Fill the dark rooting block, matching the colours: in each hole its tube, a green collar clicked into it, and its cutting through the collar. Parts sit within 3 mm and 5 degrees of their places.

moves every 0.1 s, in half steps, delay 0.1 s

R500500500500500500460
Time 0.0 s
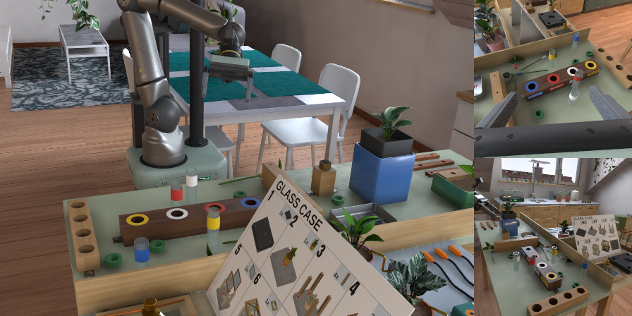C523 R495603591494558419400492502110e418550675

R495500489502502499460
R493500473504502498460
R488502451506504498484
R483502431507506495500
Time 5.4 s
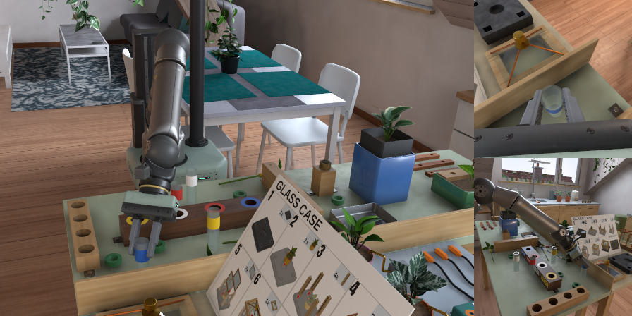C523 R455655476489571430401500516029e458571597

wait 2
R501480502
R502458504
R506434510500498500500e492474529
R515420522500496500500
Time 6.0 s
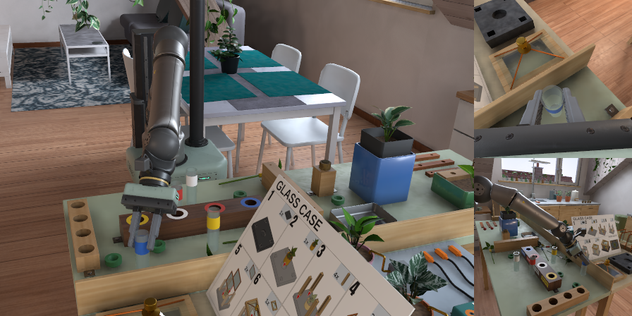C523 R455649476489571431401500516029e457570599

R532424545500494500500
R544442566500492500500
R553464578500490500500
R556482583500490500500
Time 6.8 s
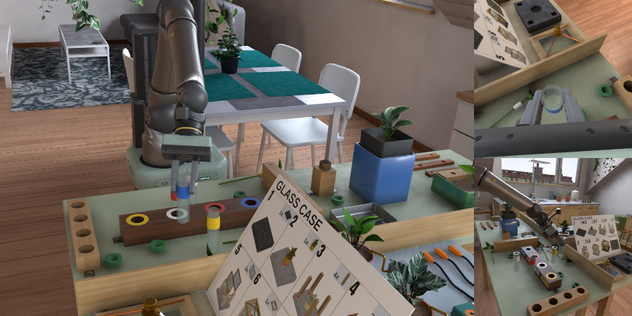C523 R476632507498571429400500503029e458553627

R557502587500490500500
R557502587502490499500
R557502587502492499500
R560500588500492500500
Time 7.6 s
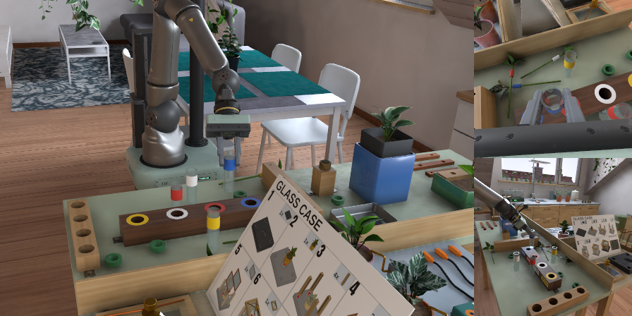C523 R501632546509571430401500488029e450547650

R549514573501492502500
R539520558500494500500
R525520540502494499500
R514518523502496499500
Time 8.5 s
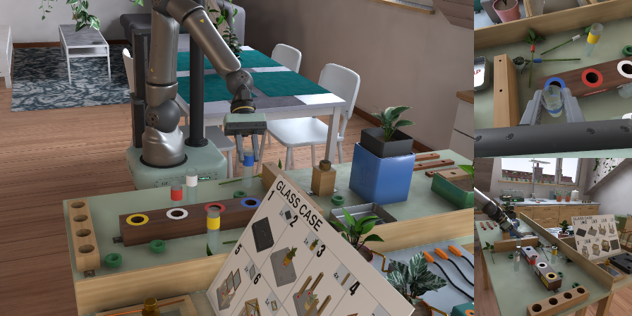C523 R513638563513571431402500481029e448546654

R506506463
R510510446
R511510442
R508514451
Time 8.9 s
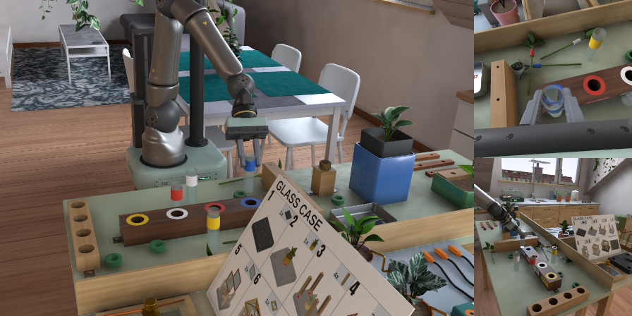C523 R514639556513571431402500481029e453547650

R506516467
R502520484
R500524496
R500532500
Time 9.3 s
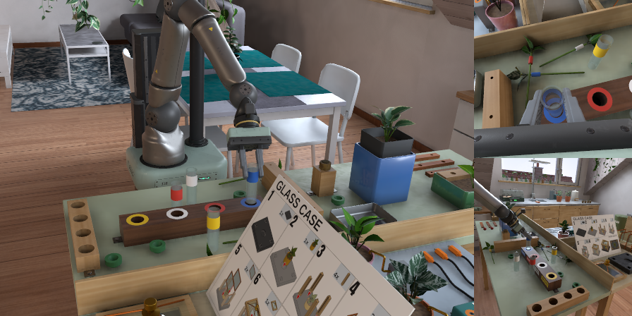C523 R515643548513571431402500481029e460549645

R500538500e530508494
R501536502e528508495
R501526502
R500514500
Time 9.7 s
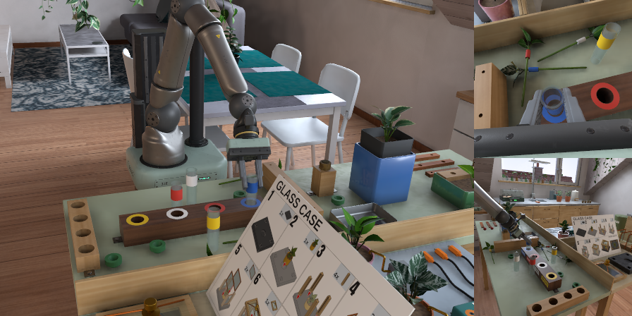C523 R515650548513571431402500481029e465550643

hold
hold
R500506500502500499525
hold
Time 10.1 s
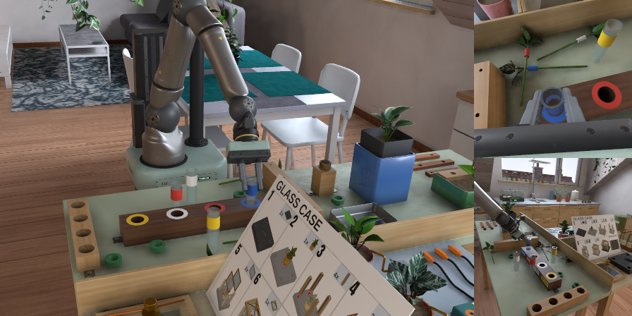C523 R515652548513571430402500481029e466551643

R500502500
hold
hold
hold
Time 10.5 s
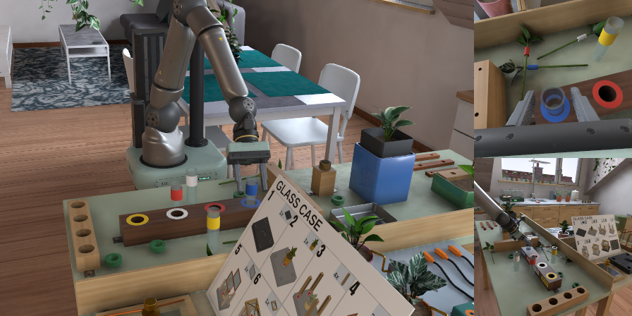C523 R515652548513571431402500481054e466551643

R497484510
R498464520
R500446526501500502500
R511436528506498504500
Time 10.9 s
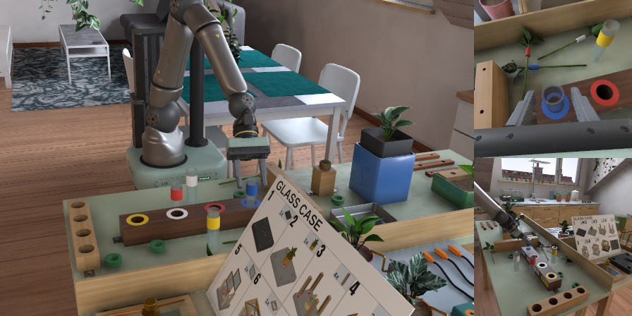C523 R515648550513571431402501481054e463549645

R537438526513496505500
R563450526520494507500
R584470531526494506500
R596486534528494506500
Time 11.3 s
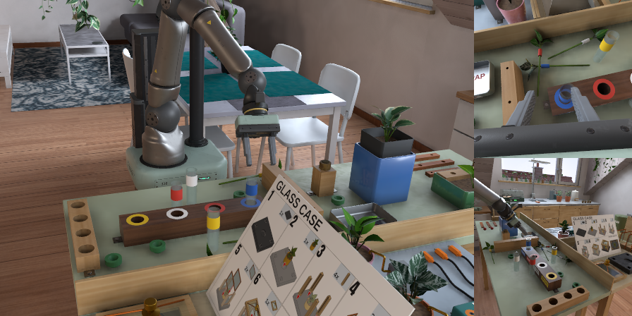C523 R523635556512578438402498479054e458548648

R601498534527492508500
R599502535527492508500
R599506535526494506500
R599512535526494506500
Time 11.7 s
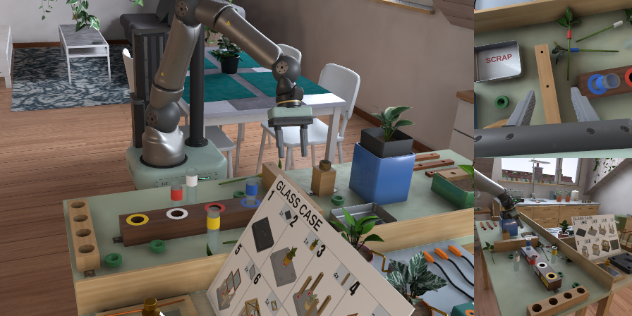C523 R544634564510590457404498473054e470552641

R594524535526494506500
R589538533525494507500e578550464
R579558528524494505500e574554465
R564572525521494504500
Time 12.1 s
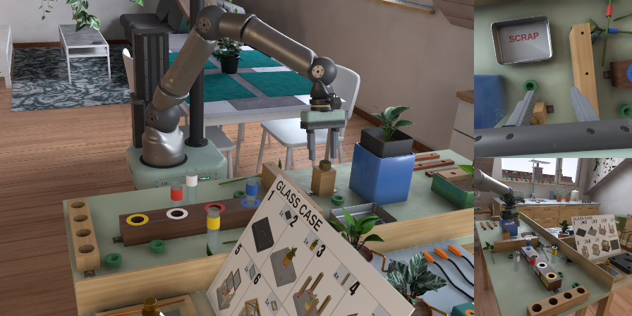C523 R565639572506597476405498469054e487562632

R544574517517494504500
R531566511512496504500
R518548508507498501500
R510530503504500500500
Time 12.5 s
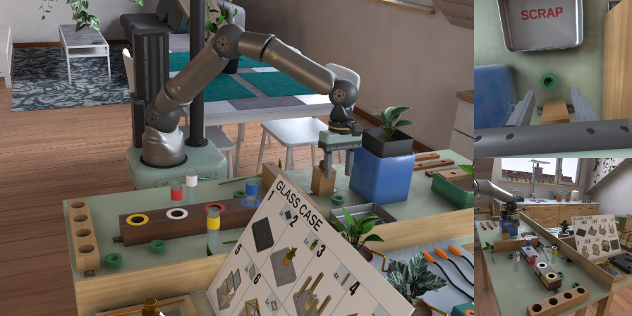C523 R576654576503599490406499465054e498572625

R503514501
hold
hold
hold
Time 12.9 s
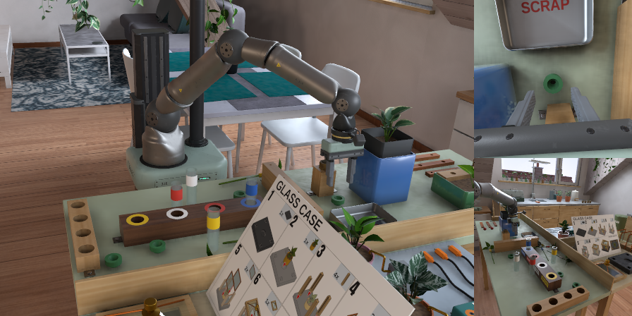C523 R578659576503600492406500465054e500575624

R500514500
R500530500
R502542499
R501544497
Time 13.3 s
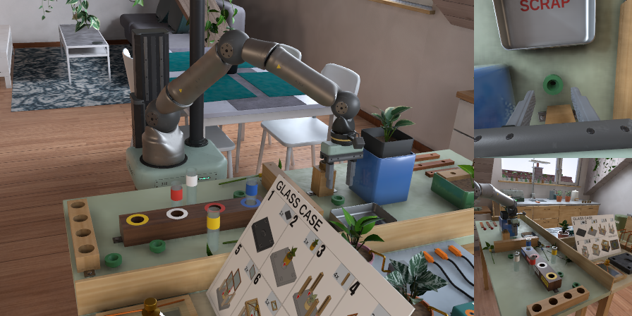C523 R578662577503600492406500465054e501575623

R501542497
R501538497
R501530497
R501520497
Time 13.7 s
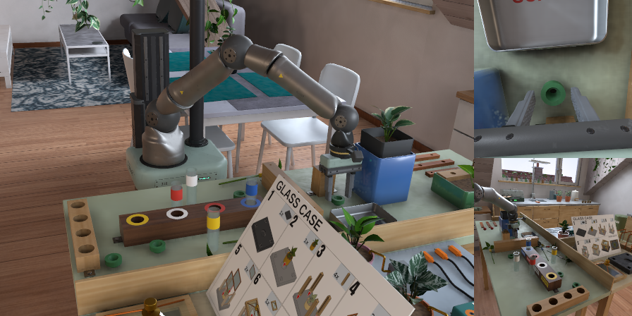C523 R578671576503600492406500465054e503578621

R500510500
hold
hold
R500500500500498500460
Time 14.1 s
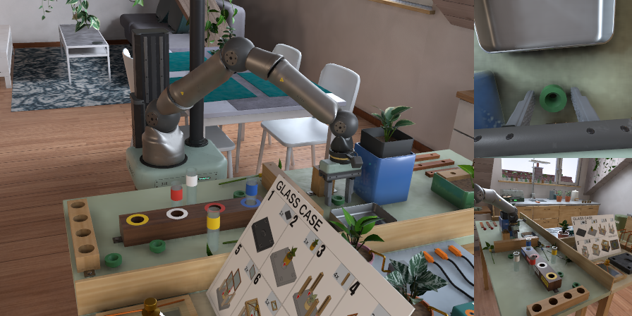C523 R578674576503600492406500465054e504579621

R500500500500498500460
R500500500500500500463
hold
hold
hold
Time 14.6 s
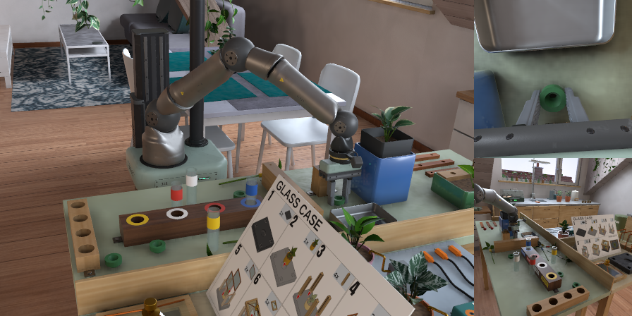C523 R578674576503600492407500464036e504579621

R501480497
R500460496
R489442494
R475432491500502500500e474468515
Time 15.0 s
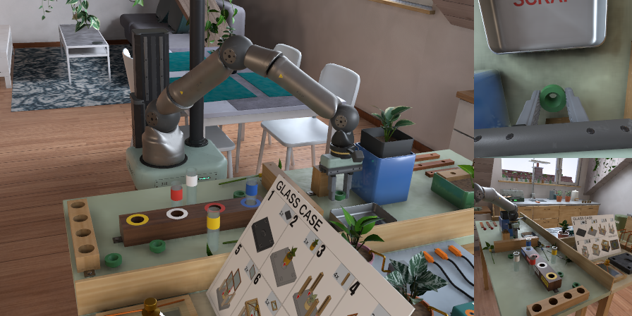C523 R578668575503600492407500464036e503578621

R448434489
R425446485500504500500
R408456481
R404464481501504502500
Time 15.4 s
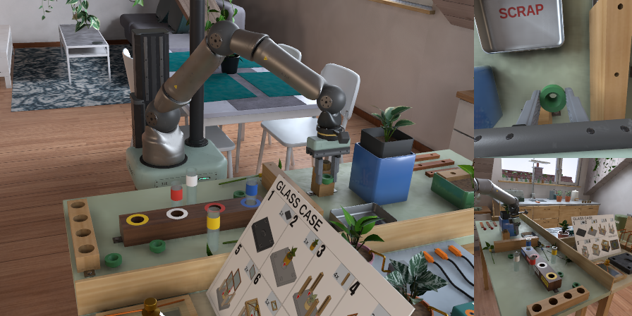C523 R565655572504600491406500466036e493569624

R402470482501504502500
R402472482500504500500
R402472482500504500500
R401472480
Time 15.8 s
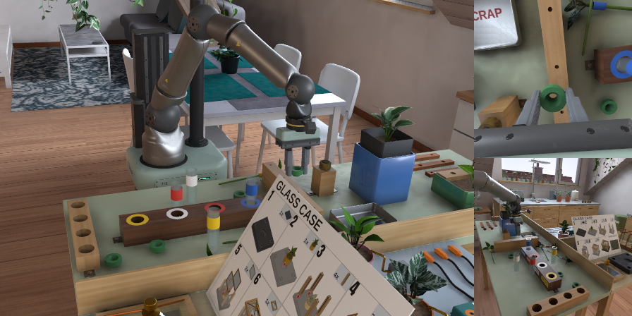C523 R543648568503600491405501469036e478559628

R403472479501504502500
R406472482
R416476485501502502500
R429480486501502502500
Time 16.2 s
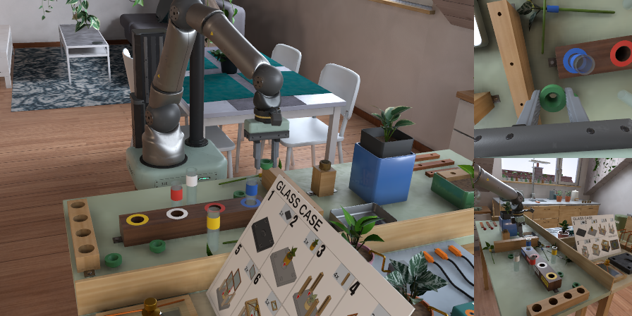C523 R521642564503600492404500471036e465553633

R451486490500502500500
R470492495500502500500
R486496497
hold
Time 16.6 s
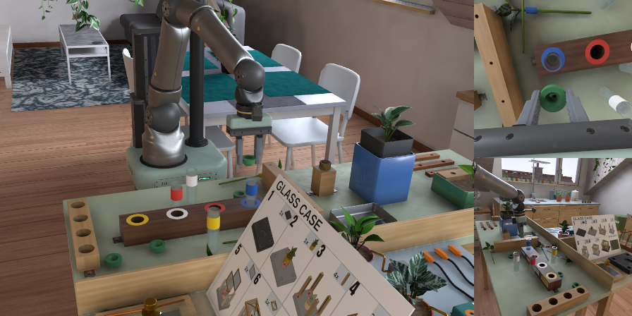C523 R512639562502600492404500472036e460551636

R500500500
hold
R501500497
R506504482
R510508466
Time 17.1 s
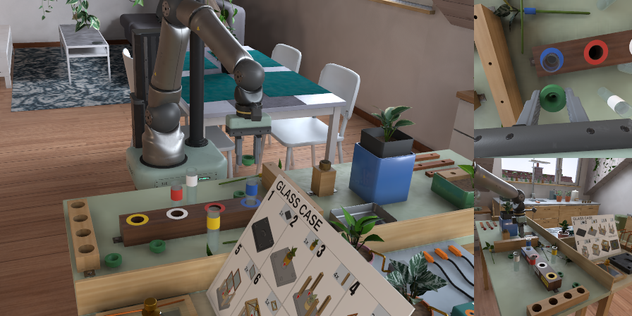C523 R512639561502600492404500472036e460551636

R513512453
R513514452e529518466
R510518466
R505520487
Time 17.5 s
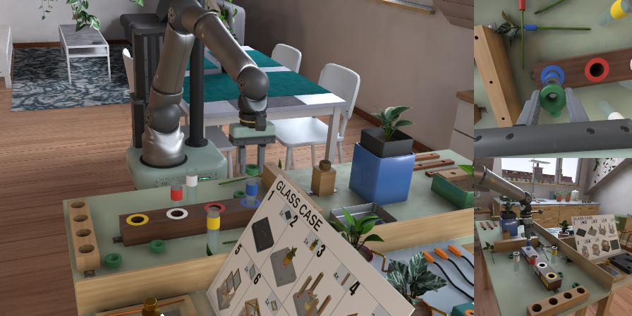C523 R514642552502600492404500472036e465554629

R500520496
R499522498
R500520500
R500524500
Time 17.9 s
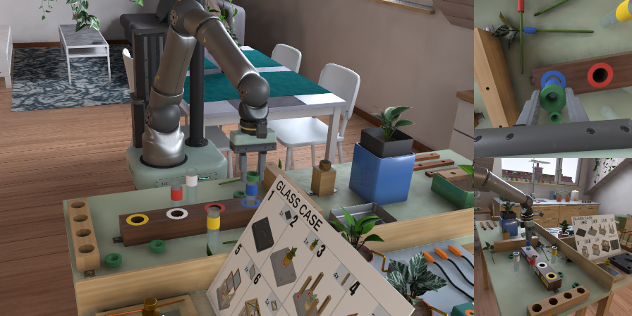C523 R515645551503600492404500472036e466555626

R500530500
R500534500
R500536500
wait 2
R498522501
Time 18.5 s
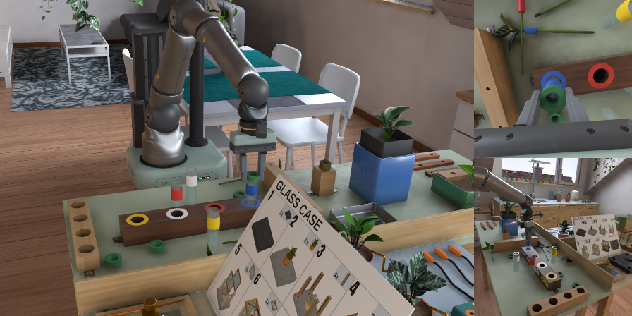C523 R515646551503600491404500472035e466555626

R498508501
R498498501
R498490501
R500488500
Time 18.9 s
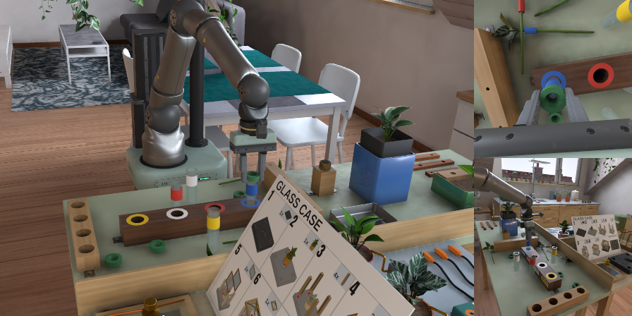C523 R515646551503600491404500472035e466555626

hold
hold
hold
R498506501
R498512501500500500519
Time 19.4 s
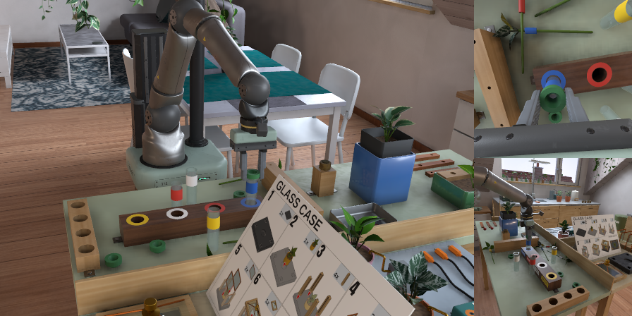C523 R515644551502600492404500472035e466555627

hold
hold
hold
hold
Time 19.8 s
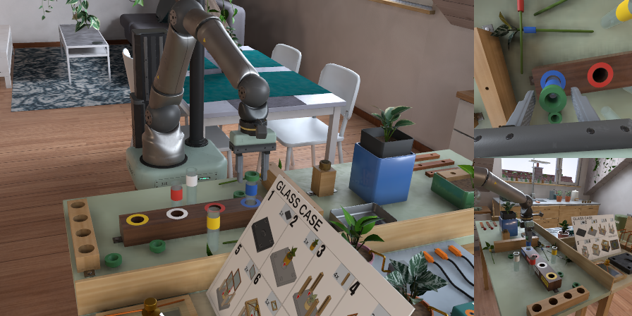C523 R514646551502600492404500472054e466555626

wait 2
R499484507
R496466512
R493458509496502500500
R490462497489506500500
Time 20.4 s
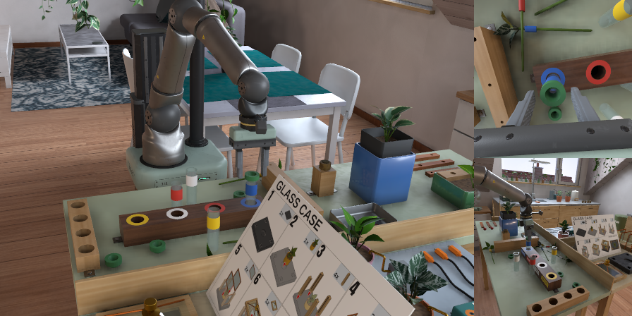C523 R514642552502600491404500472054e465554628

R478468472480510498500
R464478443468516496500
R451488423459520495500
R447494412453522496500
